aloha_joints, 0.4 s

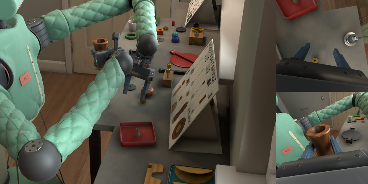R joints 94 49 -80 129 -14 49 -68, 458 16 246, -57 80 -20, 81 58 0, 48. L joints 105 44 -98 122 116 -66 -40, 591 28 61, -17 -39 -91, -92 40 1, 76. Torso joints 434. Camera 901 -1562 1020, -16 85 -50, 98 19 2
[1.827, 0.761, -1.715, 2.134, 2.016, -1.153, -0.691, 0.69, 1.641, 0.861, -1.402, 2.248, -0.237, 0.858, -1.194, 0.44, 0.434]

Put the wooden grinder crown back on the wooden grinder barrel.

[1.944, 0.751, -1.811, 2.108, 1.887, -1.307, -0.539, 0.69, 1.640, 0.862, -1.402, 2.249, -0.237, 0.858, -1.194, 0.34, 0.434]
